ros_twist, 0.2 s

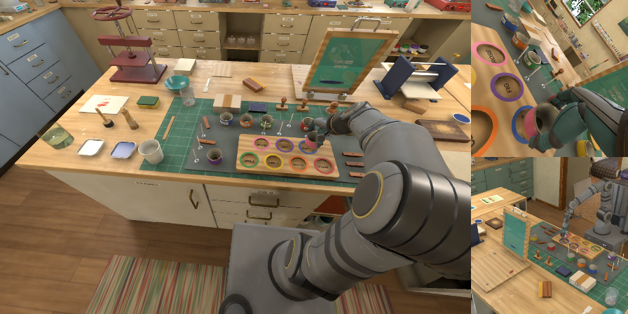R 468 -80 92, 1 -7 -100, 97 26 0, 52, tips 13 4 104, 18 69 105, 3 68 105. Base. Head 6 54. Camera 12 166 572, 58 6 -81, 10 -99 0

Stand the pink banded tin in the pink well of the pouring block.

twist: {linear: {x: -0.002, y: 0.242, z: -0.003}, angular: {x: -0.07, y: -0.05, z: -0.01}}
gripper: {position: 0.037}
thumb: {thumb_x: 0.000, thumb_y: 0.000, thumb_z: 0.000}
index: {index_x: 0.000, index_y: 0.000, index_z: 0.000}
middle: {middle_x: 0.000, middle_y: 0.000, middle_z: 0.000}
cmd_vel: {linear: {x: 0.000, y: 0.000}, angular: {z: 0.00}}
head: {pan: 0.00, tilt: 0.00}
